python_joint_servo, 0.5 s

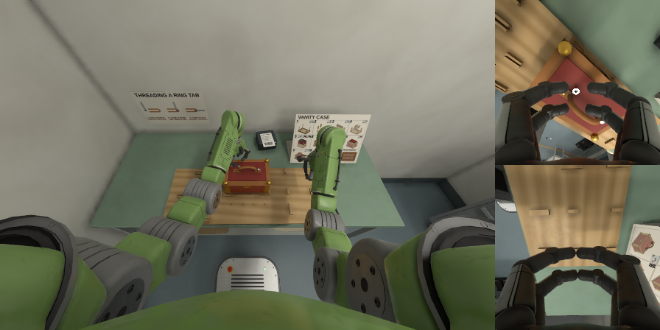R joints 13 7 31 76 117 151 104, 515 -299 187, 0 0 -100, 100 1 0, 0, tips 19 -10 130, 18 7 129, -18 7 129, -18 -7 129. L joints -15 29 21 54 133 133 -83, 595 51 183, -4 -2 -100, 64 -76 -1, 24, tips 19 20 131, 18 -20 131, -18 -20 131, -18 20 131. Torso joints 840. Base. Head 0 56. Camera 106 -1 875, 56 0 -83, 0 -100 0
right.servo_j([0.228, 0.114, 0.543, 1.335, 2.042, 2.639, 1.810])
right.gripper.move(0.000)
right.move_thumb(0.019, -0.010, 0.130)
right.move_index(0.018, 0.007, 0.129)
right.move_middle(-0.018, 0.007, 0.129)
right.move_ring(-0.018, -0.007, 0.129)
left.servo_j([-0.263, 0.513, 0.359, 0.938, 2.318, 2.320, -1.455])
left.gripper.move(0.024)
left.move_thumb(0.019, 0.020, 0.131)
left.move_index(0.018, -0.020, 0.131)
left.move_middle(-0.018, -0.020, 0.131)
left.move_ring(-0.018, 0.020, 0.131)
torso.move(0.840)
base.move(0.000, 0.000, 0.000)
head.move(0.001, 0.978)

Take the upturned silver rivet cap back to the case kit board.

right.servo_j([0.228, 0.116, 0.541, 1.333, 2.044, 2.637, 1.811])
right.move_thumb(0.019, -0.007, 0.128)
right.move_index(0.018, 0.003, 0.128)
right.move_middle(-0.018, 0.004, 0.127)
right.move_ring(-0.018, -0.005, 0.127)
left.servo_j([-0.286, 0.472, 0.375, 0.907, 2.389, 2.142, -2.006])
left.move_middle(-0.018, -0.020, 0.130)
head.move(0.003, 0.978)
